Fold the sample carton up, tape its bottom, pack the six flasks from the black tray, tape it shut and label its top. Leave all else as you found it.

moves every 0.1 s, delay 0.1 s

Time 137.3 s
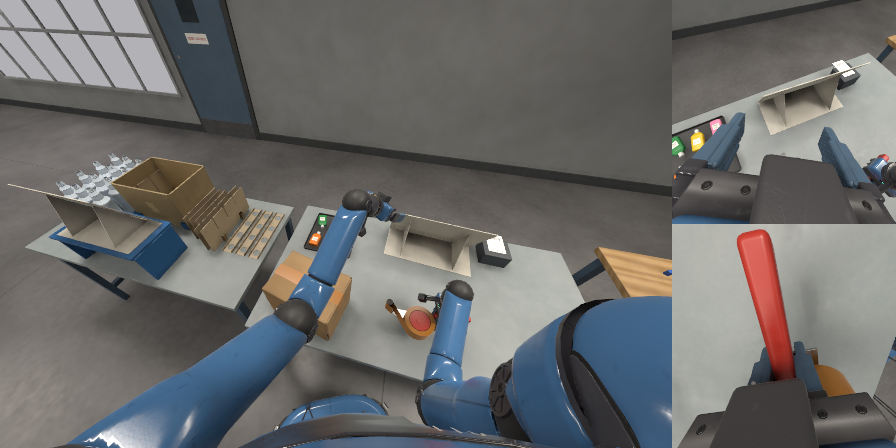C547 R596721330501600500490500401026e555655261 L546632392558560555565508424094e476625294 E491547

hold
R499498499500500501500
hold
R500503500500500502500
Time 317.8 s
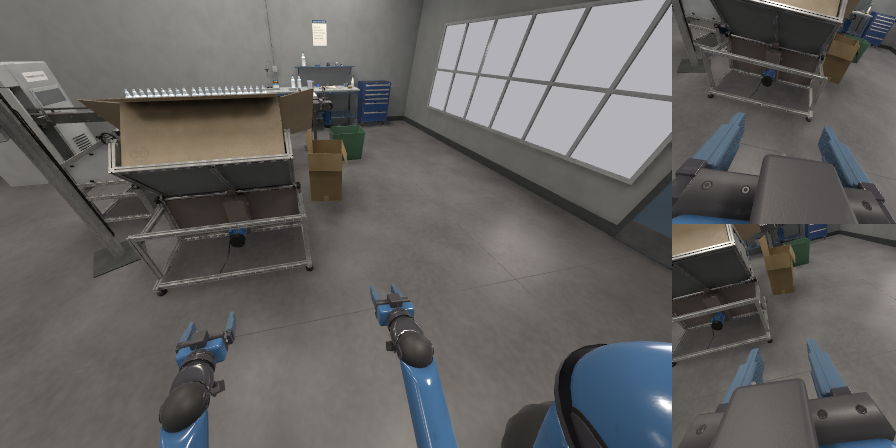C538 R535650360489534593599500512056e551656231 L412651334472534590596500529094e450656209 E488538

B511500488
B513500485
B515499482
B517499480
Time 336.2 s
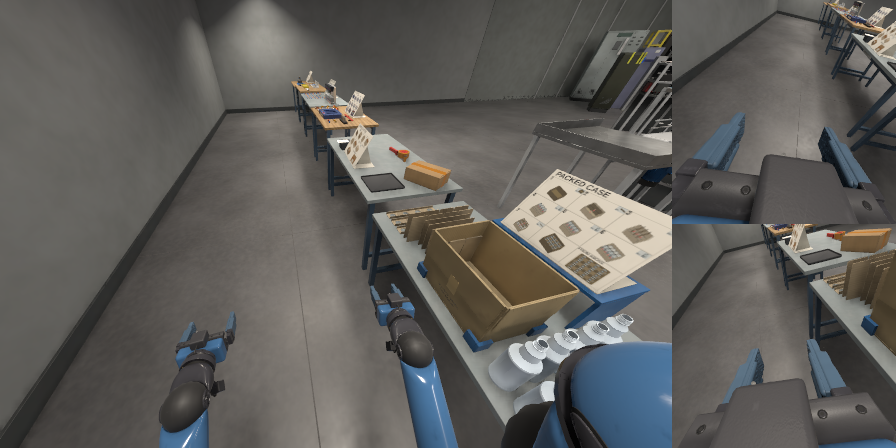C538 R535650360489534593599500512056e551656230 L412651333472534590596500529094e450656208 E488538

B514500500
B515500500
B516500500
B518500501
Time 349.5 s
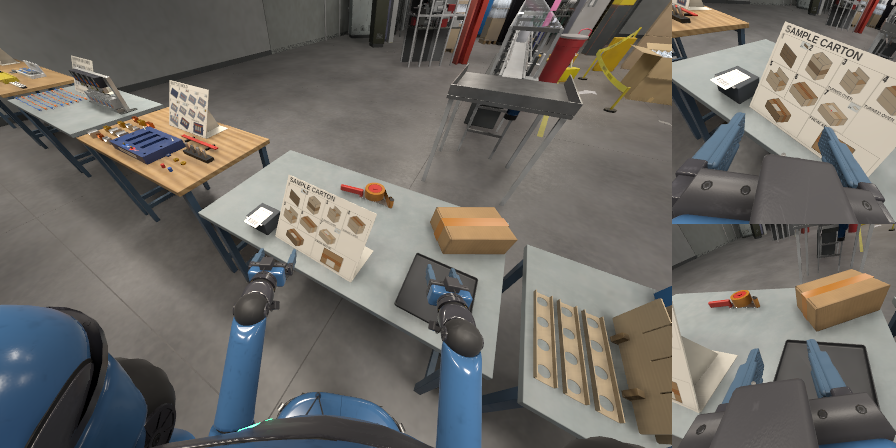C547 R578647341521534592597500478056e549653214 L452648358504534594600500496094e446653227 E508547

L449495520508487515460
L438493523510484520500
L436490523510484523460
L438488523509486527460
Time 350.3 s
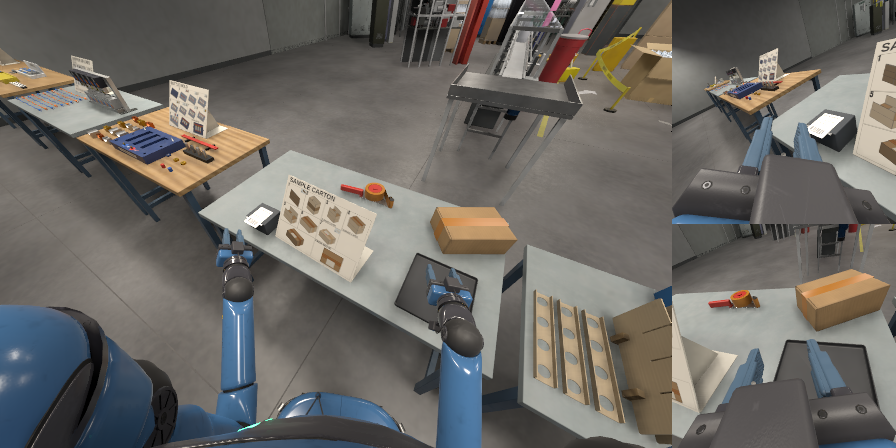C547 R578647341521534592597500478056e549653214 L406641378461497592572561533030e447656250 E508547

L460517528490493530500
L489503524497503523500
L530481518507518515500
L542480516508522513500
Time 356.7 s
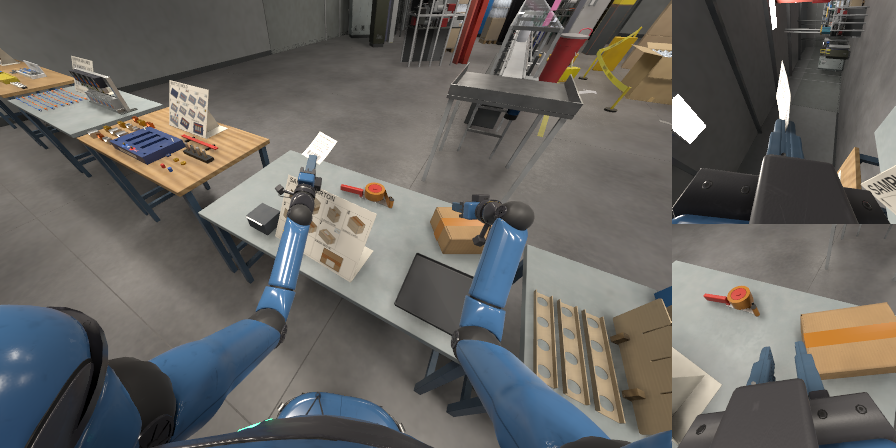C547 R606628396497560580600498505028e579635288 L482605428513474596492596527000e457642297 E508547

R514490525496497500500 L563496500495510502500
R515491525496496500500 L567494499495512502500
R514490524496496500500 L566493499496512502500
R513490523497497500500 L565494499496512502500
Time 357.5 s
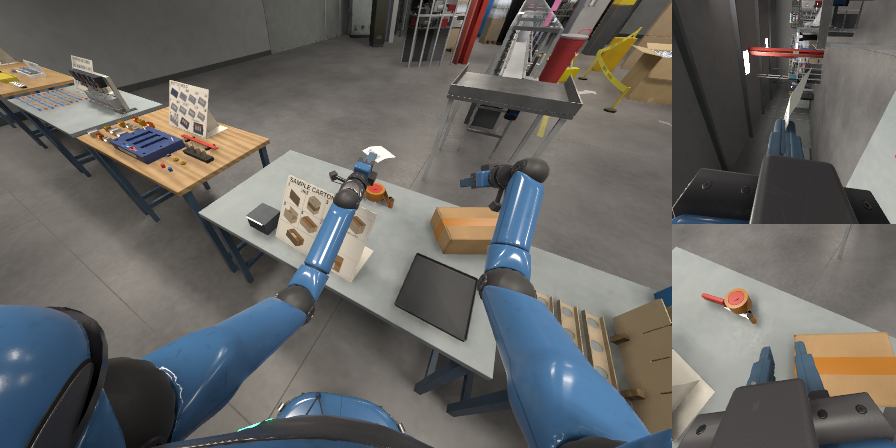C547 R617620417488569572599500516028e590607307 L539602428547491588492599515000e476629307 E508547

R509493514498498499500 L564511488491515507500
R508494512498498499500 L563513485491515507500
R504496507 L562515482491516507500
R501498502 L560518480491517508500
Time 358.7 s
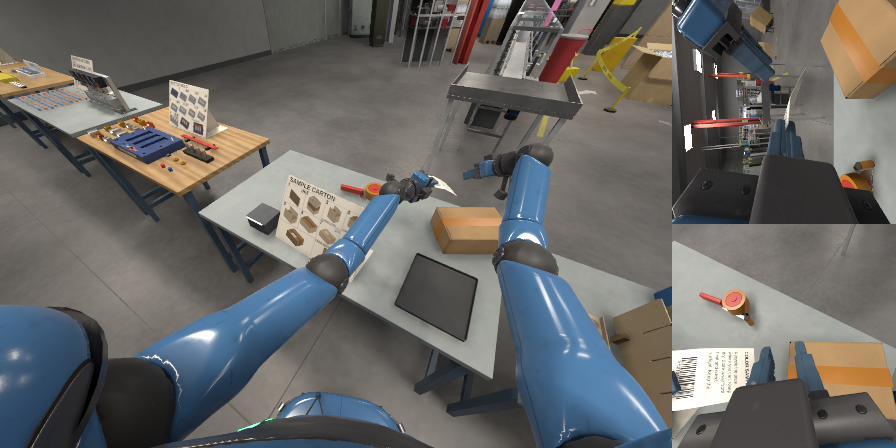C547 R620618422487571569598500518028e593595312 L586618413578525558473596495000e493609314 E508547

B506498496
B510497494
B514496491
B517495489
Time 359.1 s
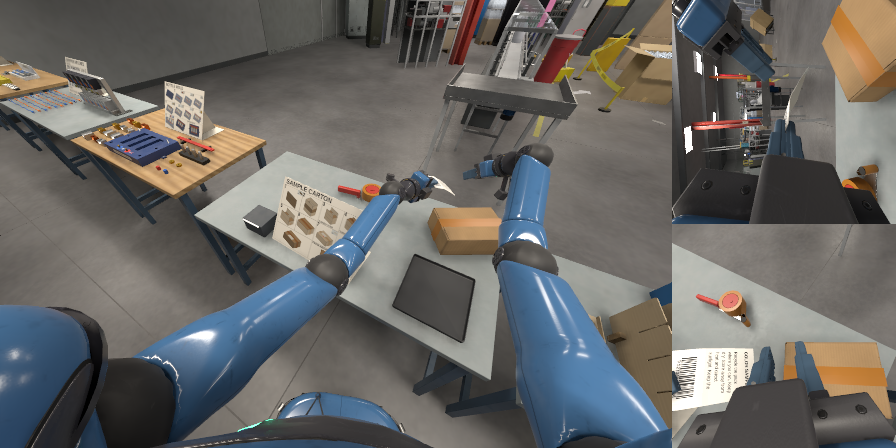C547 R620618422487571569598500518028e593595312 L586618413578525558473596495000e493610315 E508547

B521493487
B523492485
L501500500 B525492483
B526492482
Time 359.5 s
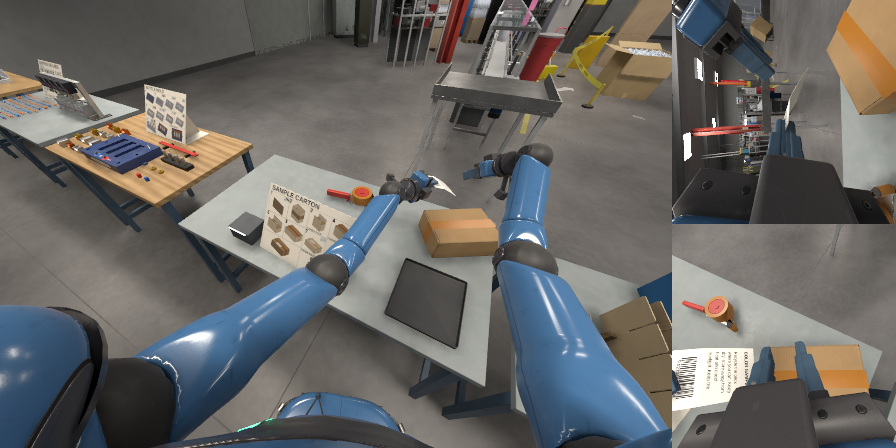C547 R620618422487571569598500518028e592595312 L586619413578525558473596495000e493609314 E508547

B528491482
B528491482
B528491482
B527491482
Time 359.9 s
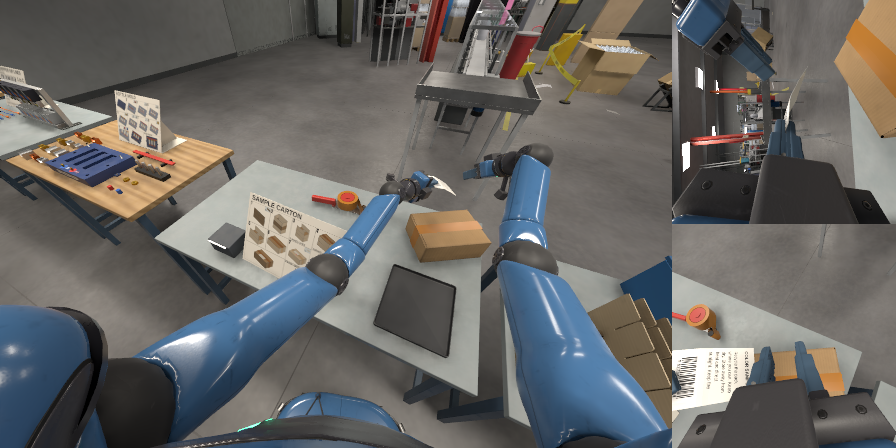C547 R620618422487571569598500518028e592595312 L586619413578525558473596495000e493609314 E508547

B526491483
B524492484
B521494486
B518495488
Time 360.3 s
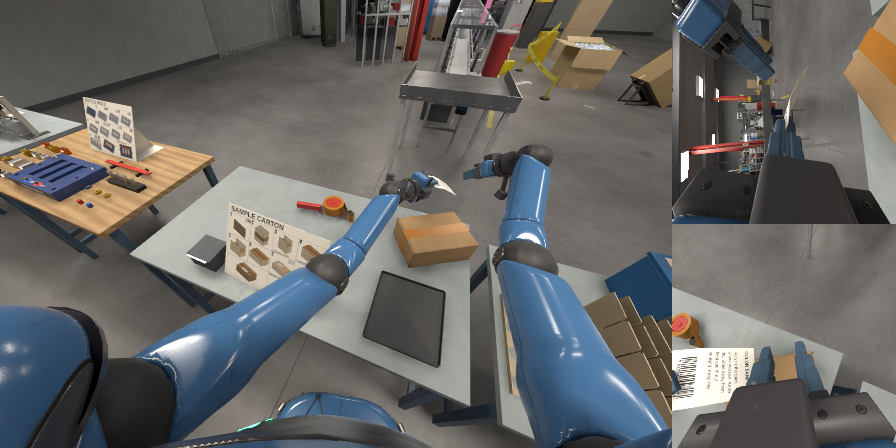C547 R620618422487571569598500518028e592595312 L585619413578525558473596495000e493609314 E508547

B515495491
B511496493
B507498495
hold
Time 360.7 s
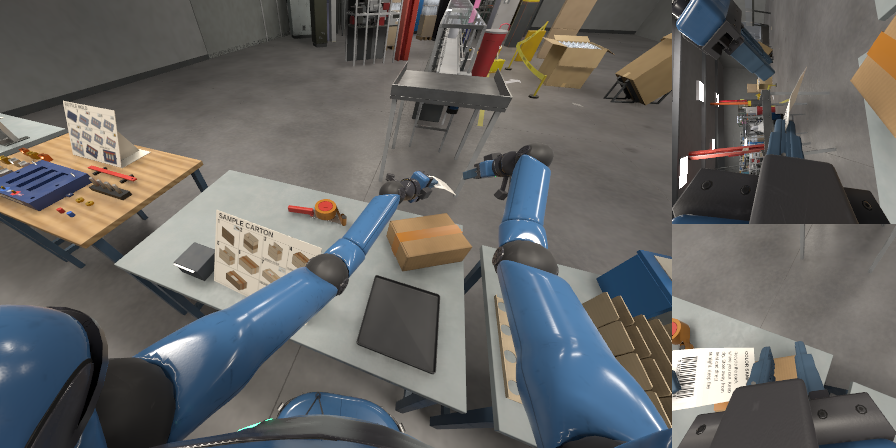C547 R620618422487571569598500518028e592595311 L586619413578525558473596495000e493609314 E508547

hold
hold
R499500499 L499500499
R500506500e500506500 L500506500e500506500
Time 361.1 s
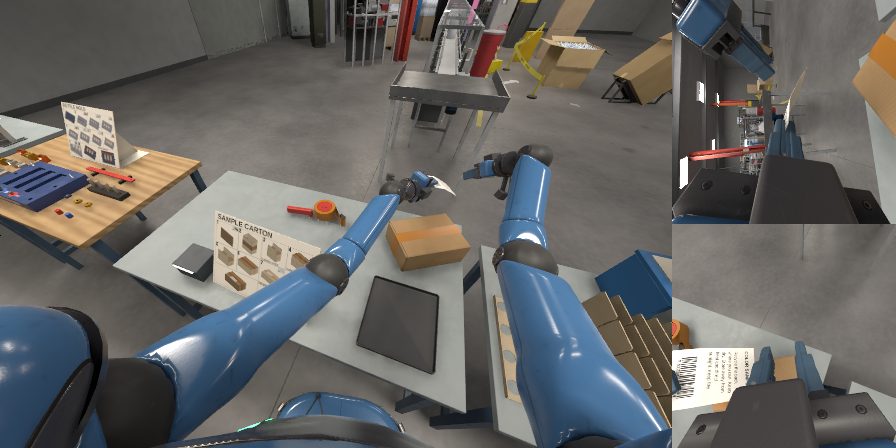C547 R620618422487571569598500518028e593595312 L586619413578525558473596495000e493609315 E508547

R501513500e500512500 L501513500e500513500
R501519500e500518500 L501519500e500518500
R500522500e500521500 L500522500e500519500
R499524500e500521500 L499524500e500520500
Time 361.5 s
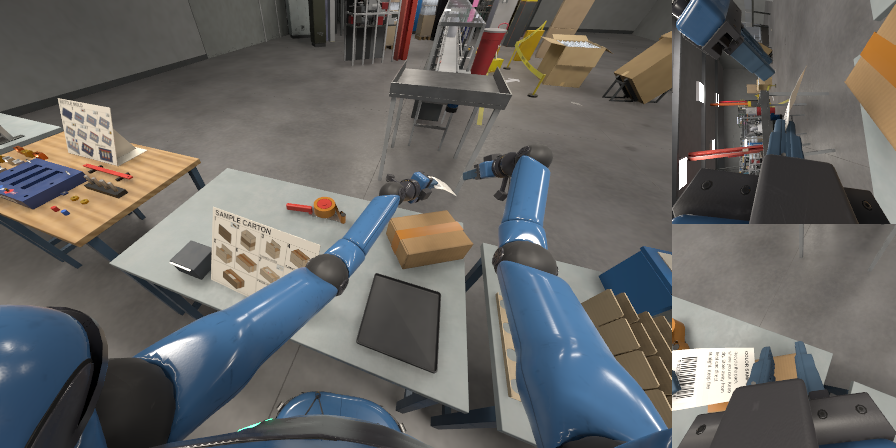C547 R620619422487571569598500518028e592595312 L586620413578525558473596495000e493610314 E508547

R499521500e500520500 L499521500e500520500
R500518500e500520500 L500519500e500520500
R500518500e500520500 L500519500e500521500
R500521499e500521500 L500521499e500521500
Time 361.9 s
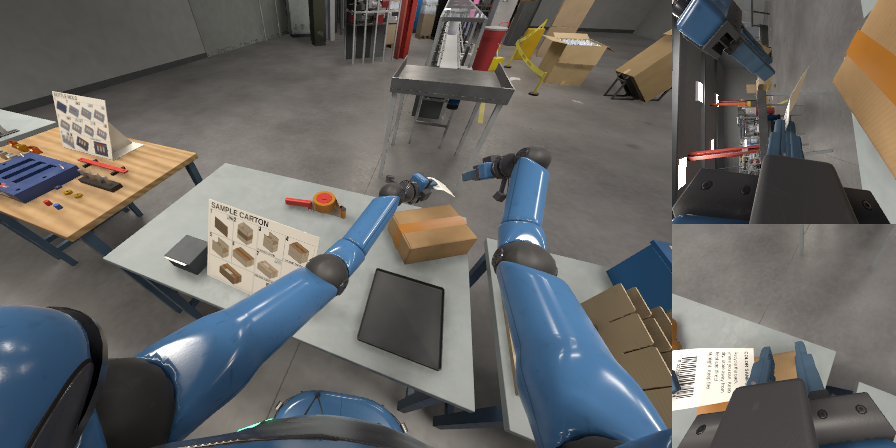C547 R620619422487571569598500518028e592595312 L586620413578525558473596495000e493609314 E508547

R500520499e500520500 L500519499e500520500
R500518500e500519500 L500518500e500519500
R500518500e500520500 L500519500e500520500
R500520500e500521500 L500521500e500521500
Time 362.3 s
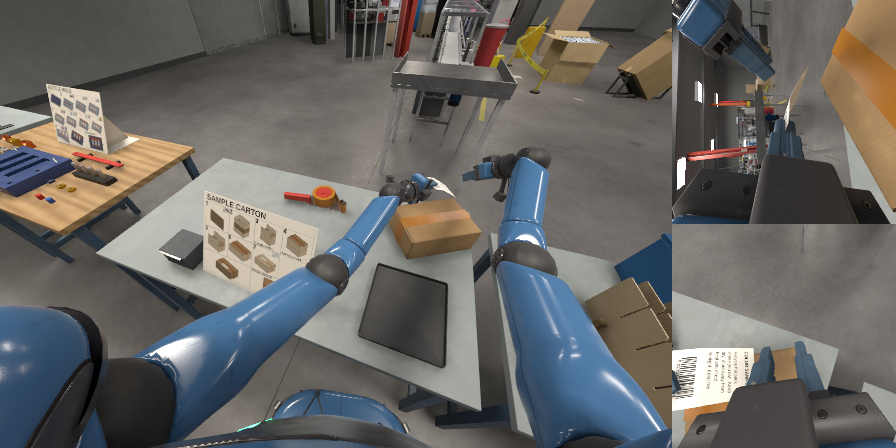C547 R620620422487571569598500518028e592595312 L586620413578525558473596495000e493609314 E508547

R500521500e500521500 L500521500e500521500
R500520499e500521500 L500520500e500521500
R500516499e500519500 L500515499e500521500
R500509500e500514501 L500509499e500516500
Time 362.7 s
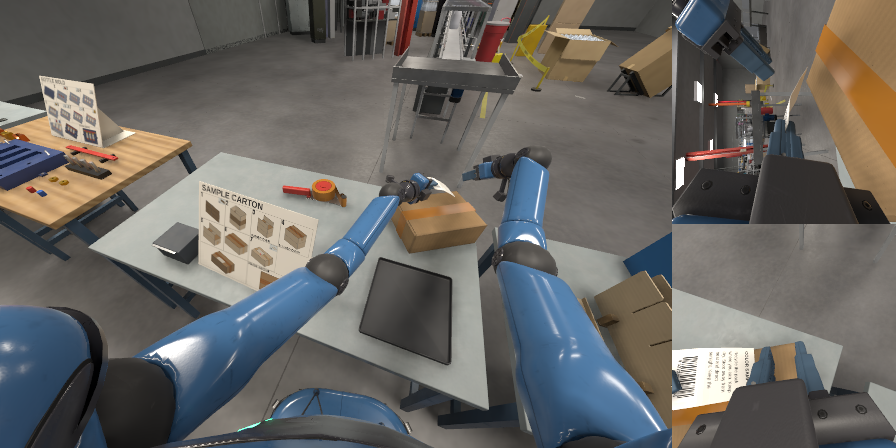C547 R620619422487571569598500518028e592595312 L586620413578525558473596495000e493609314 E508547

hold
hold
hold
R499501499
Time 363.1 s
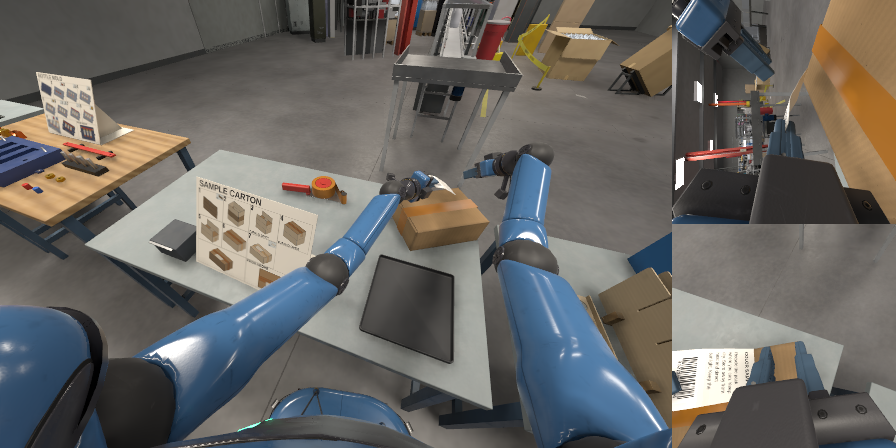C547 R620618422487571569598500518028e592595312 L586618413578525558473596495000e493609314 E508547

hold
L500503500
R501500502 L500510501
R496502502500499500500 L501517502
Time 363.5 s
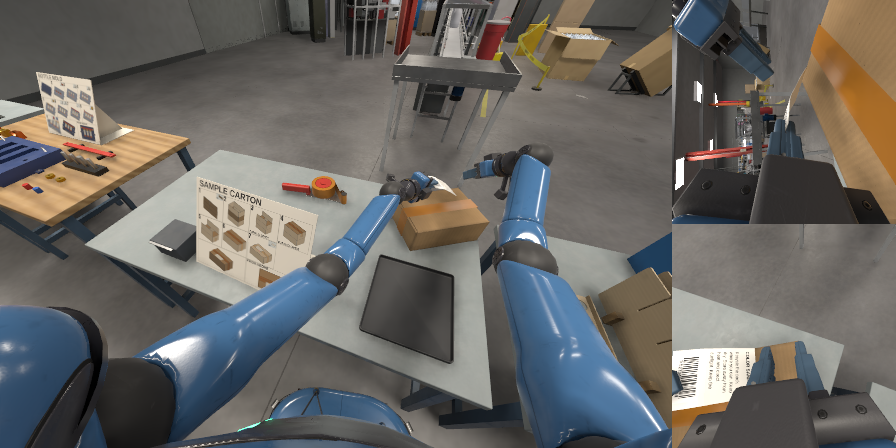C547 R620618423487571569598500518028e592594312 L586620413578525558473596495000e493609314 E508547

R480509497 L501519502500499500500
R466516493 L500519500500499503500
R461519493 L496518498498500509500
R463521493 L494517498497500515500
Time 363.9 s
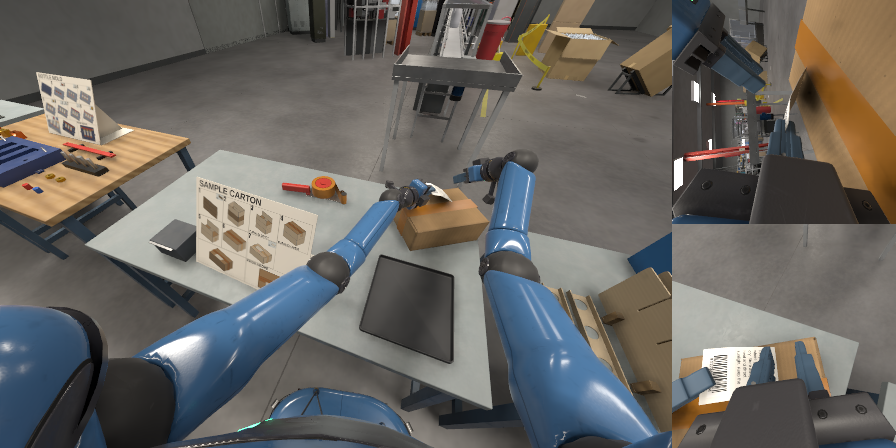C547 R608624420487571569598500519028e585606310 L586629413576530558467594493000e494608315 E508547

R471530494 L495515499497500518500
R481534496 L498513499496500518500
R492528498 L501510501496500518500
R498518500 L501508501497500516500
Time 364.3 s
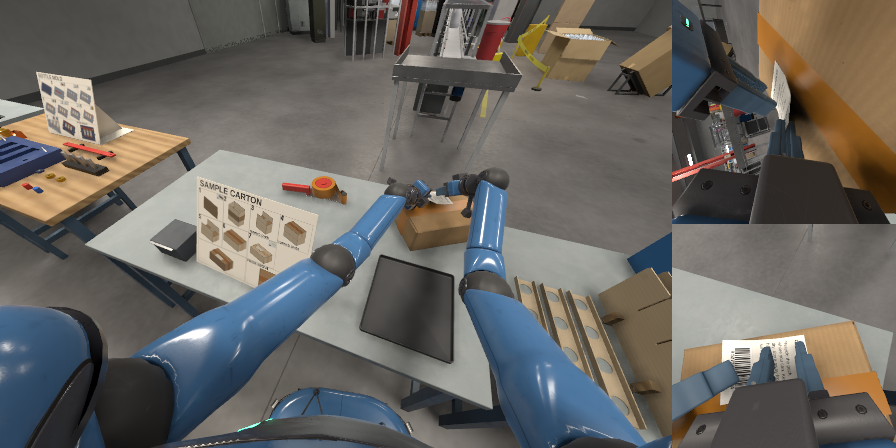C547 R599637419487571569598500519028e580616306 L585635413565552556444582489000e498598317 E508547

R500508500 L500503499498500509500
hold
hold
hold
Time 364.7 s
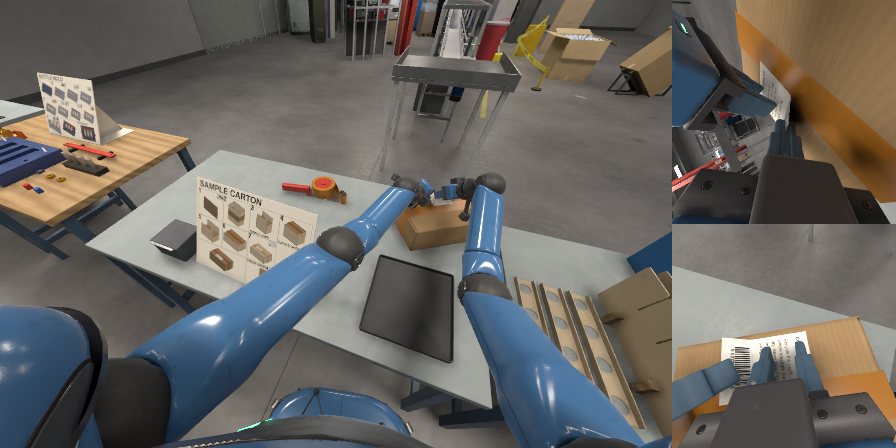C547 R599637419486570570598500519028e580616306 L585636413560558555437577488000e500592319 E508547

hold
hold
hold
L500501501
hold
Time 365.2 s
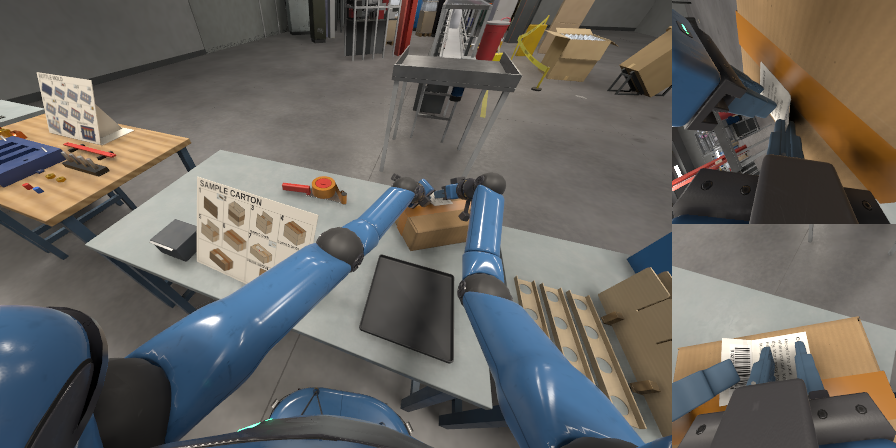C547 R599637419486570570598500519028e580616306 L585636413560558555437577488000e500592319 E508547

hold
L500501501500500500514
L500501501500500500509
hold
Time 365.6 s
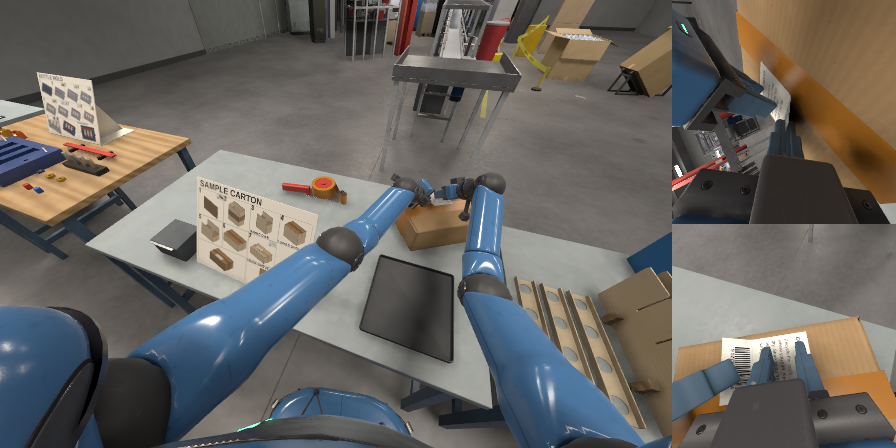C547 R599637419486570570598500519028e580616306 L585636413560558555438577488000e500592319 E508547

hold
hold
hold
hold
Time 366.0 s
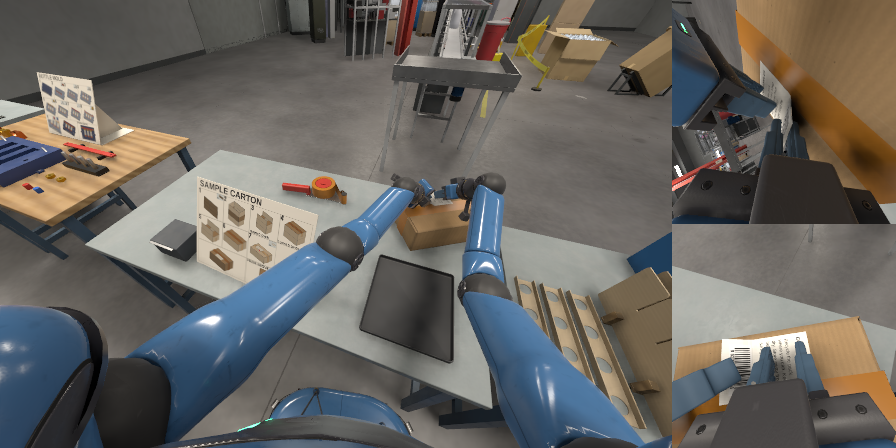C547 R599637419486570570598500519028e580616306 L585636414560558555437577488009e500592319 E508547

L497498500
L490494498
L485493497
L484492497
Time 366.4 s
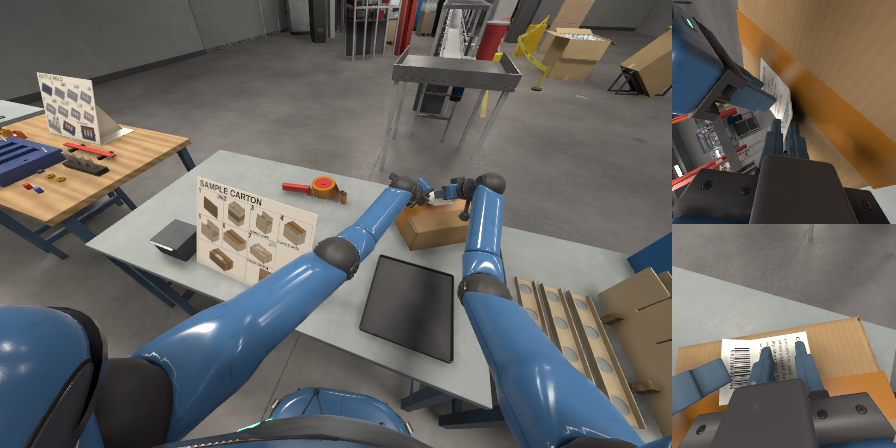C547 R599637419486570570598500519028e580616306 L581634413560558555437577488009e497602317 E508547

L479487497
L471481496
R500500500 L465477494
R500491500 L463476494
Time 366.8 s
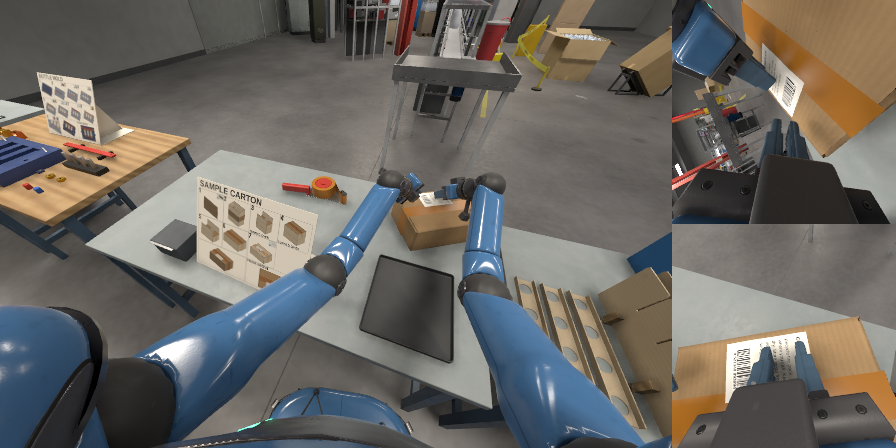C547 R599637419486571570598500519028e580616306 L568626410560558555437577488009e490613314 E508547

R487487498 L473483495
R468491494 L488492498
R469504493
R485514497
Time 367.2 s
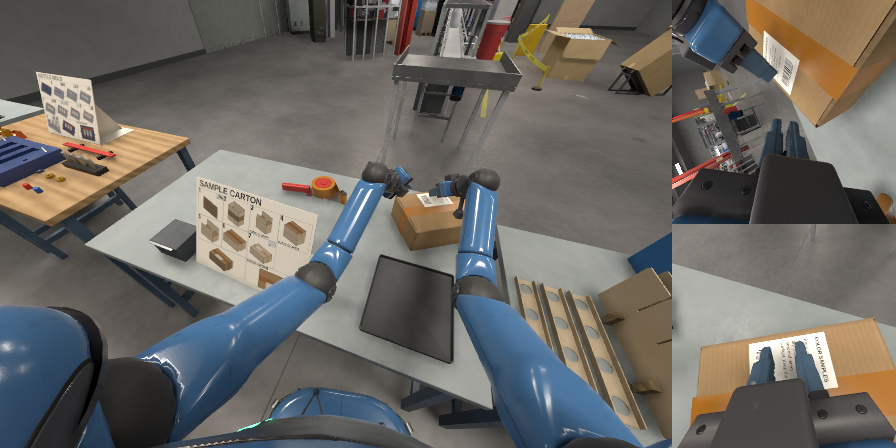C547 R590635417487571569598500519028e575620304 L561621409560558555437577488009e486617314 E508547

R498515500 L501500500
hold
R501504499
hold
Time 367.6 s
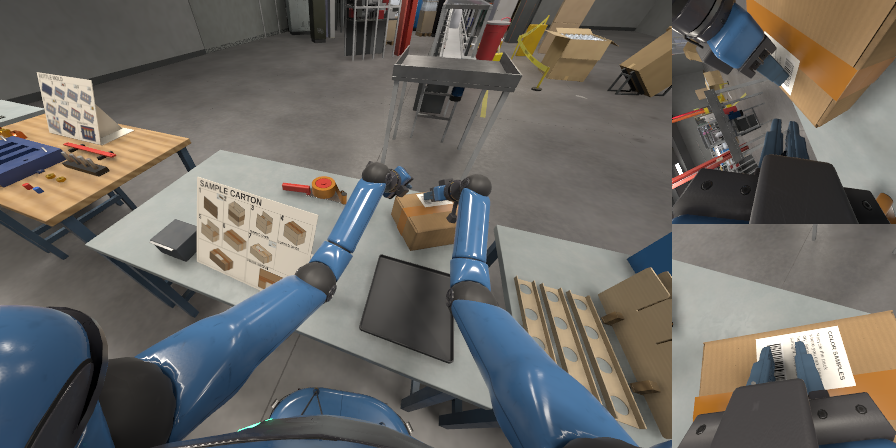C547 R589638417487570570598500519028e574621304 L561621409560558555437577488009e486617314 E508547

R503494500
R508480501
R511466503
R511463502
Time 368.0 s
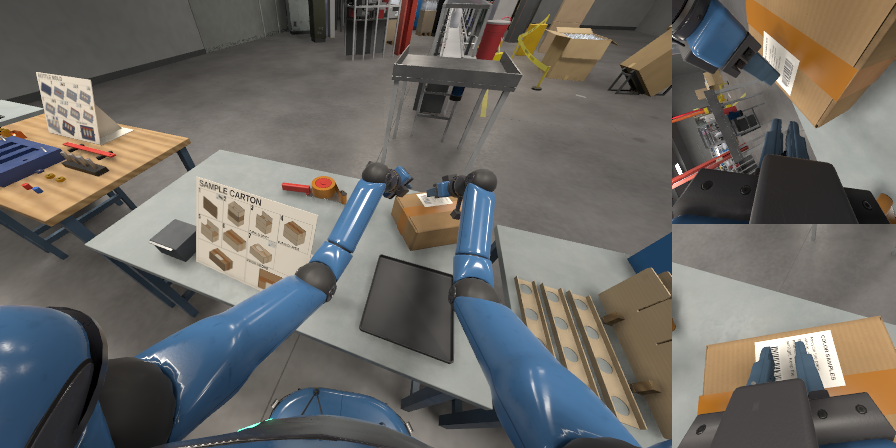C547 R591630417486571569598500519028e576618306 L561621409560558555437577488009e486617313 E508547

R508472501
R503488500
hold
hold
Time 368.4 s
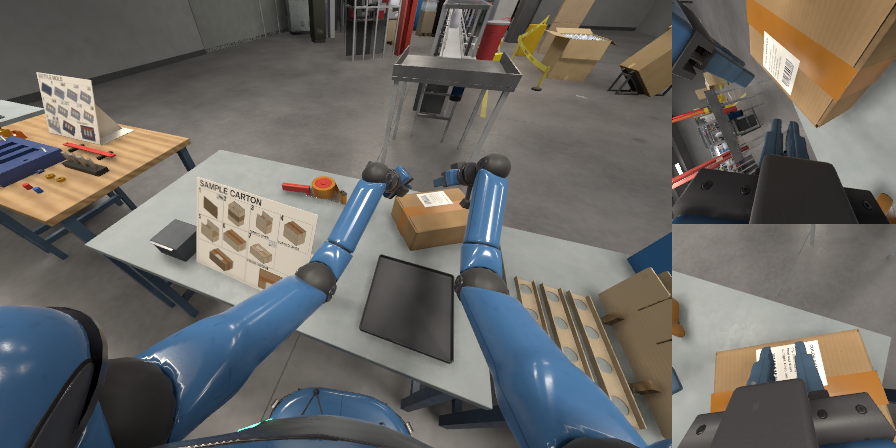C547 R594623418486571569598500519028e578614308 L561621409560558555437577488009e486617313 E508547

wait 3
L500499499
hold
hold
R502498497500500500540 L497498496500500500540
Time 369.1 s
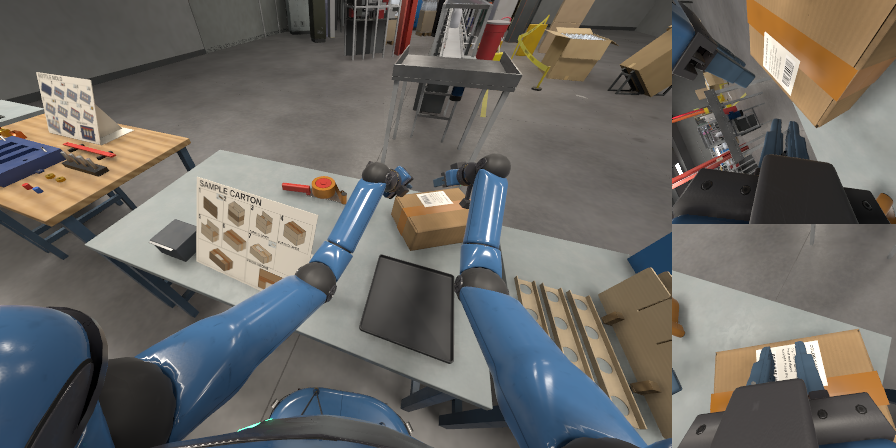C547 R593623418486571569598500519028e578614308 L561621409560558555437577488009e486617313 E508547

R513491483500500500540 L486491480500500500540
R524484468500500500540 L475485462500500500540
R530480459500500500540 L470481452500500500540
R532479457500500500526 L468479449500500501540
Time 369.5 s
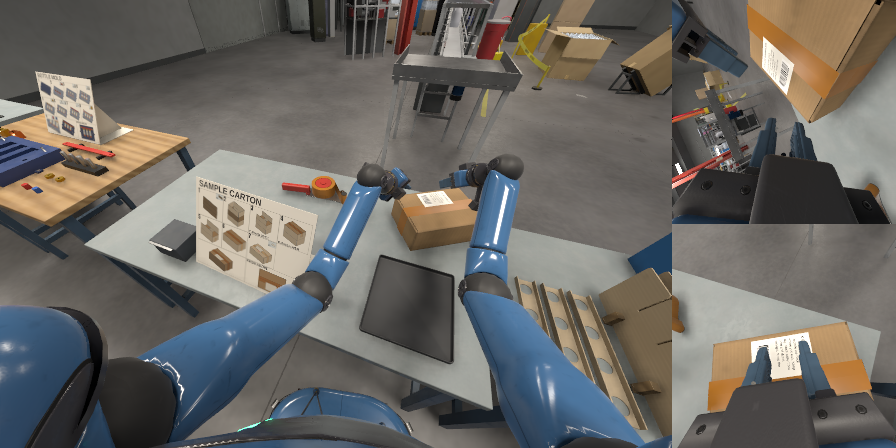C547 R600619408487571569598500519051e583618303 L554617397560558555438577488036e482627306 E508547

R532480458 L468480449499500501527
R531481459 L468481450499501500500
R531481459 L468481451
R530481460 L469481452
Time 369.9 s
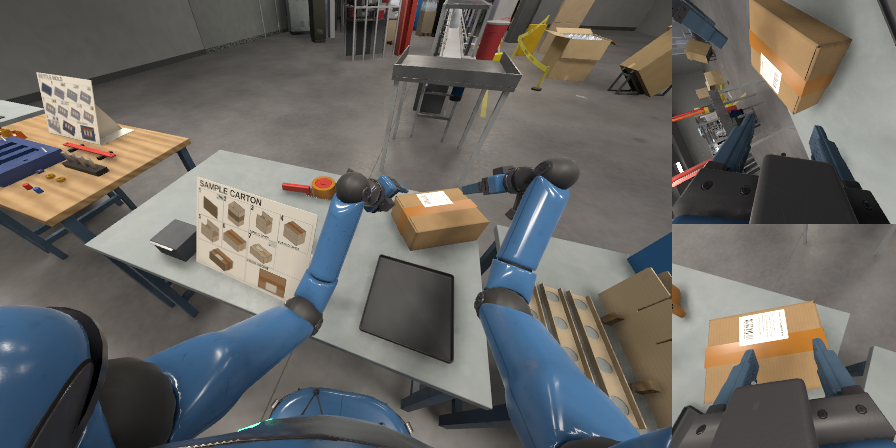C547 R614610390487571569598500519070e592620296 L539608375560558555437577488070e476636298 E508547

R520487473 L480488469
L493496489
hold
hold
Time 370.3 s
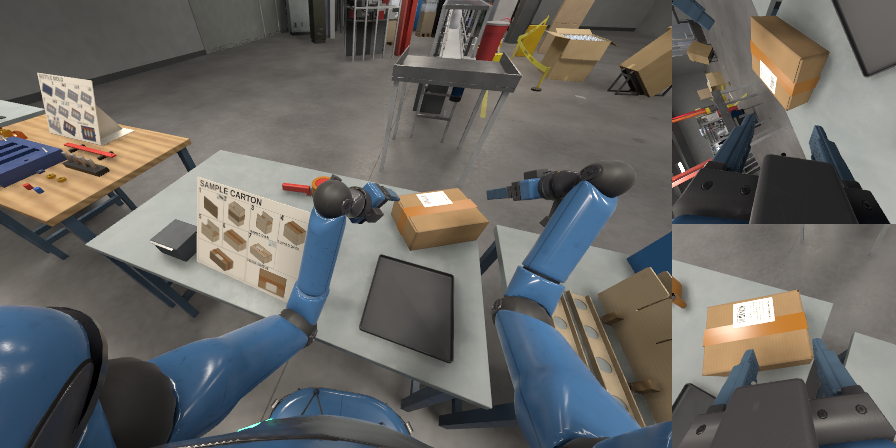C547 R621605381487571569598500519070e596620295 L533603365560558555437577488070e475637297 E508547

hold
hold
R501498498 L500499498
L500499499
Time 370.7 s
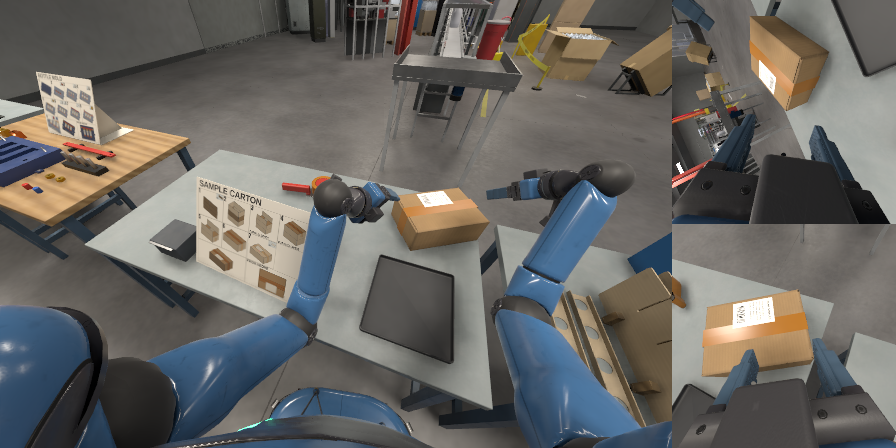C547 R621606381487571569598500519070e596620294 L533603365560558554437577488070e475637297 E508547

hold
hold
hold
hold
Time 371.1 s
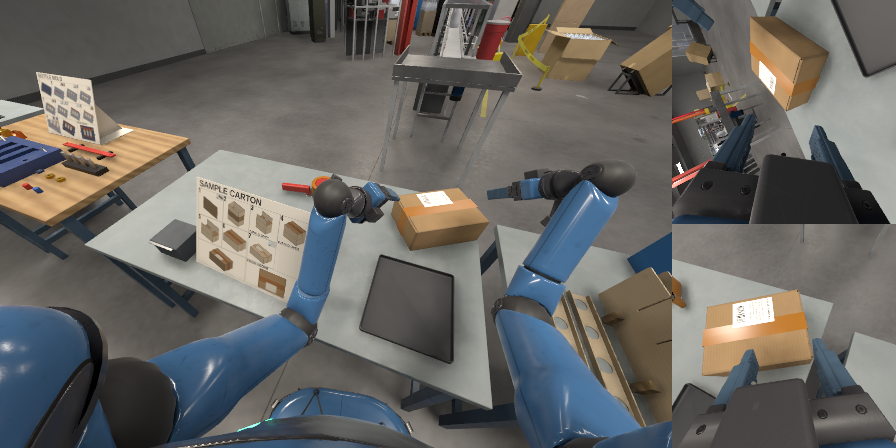C547 R621605381487571569598500519070e596620294 L533603364560558554437577488070e475637297 E508547

hold
hold
hold
hold
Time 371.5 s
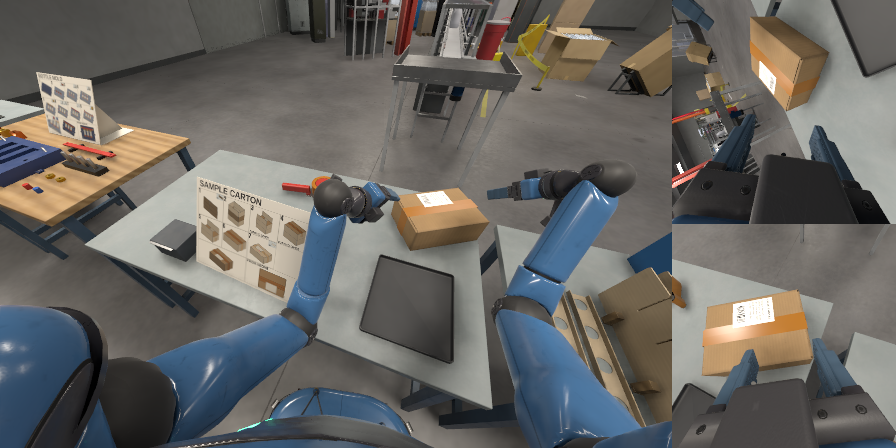C547 R621605381487571569598500519070e596620294 L533603364560558554437577488070e475637297 E508547

hold
hold
hold
hold
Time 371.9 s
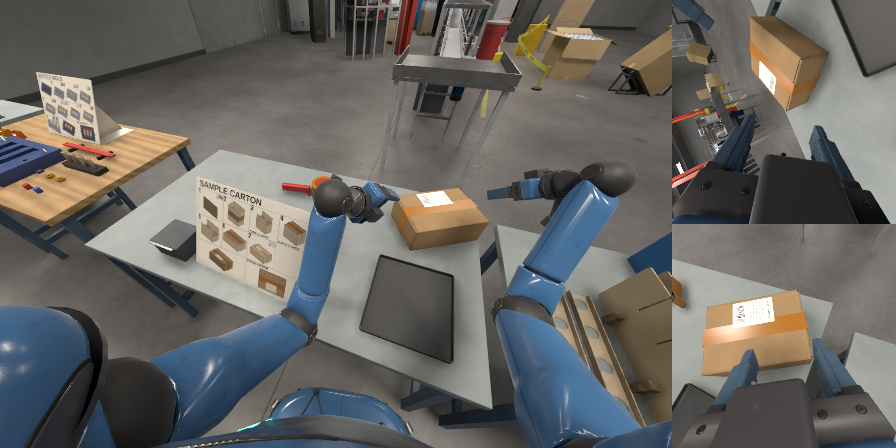C547 R621605381487571569598500519070e596620294 L533603364560558554437577488070e475637297 E508547

done
